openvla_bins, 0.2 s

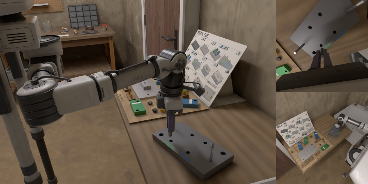R 107 113 745, 4 90 43, 6 43 -90, 11. Base. Camera 519, -5 -90 -43

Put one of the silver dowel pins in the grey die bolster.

130 135 133 127 129 127 0 128 128 128
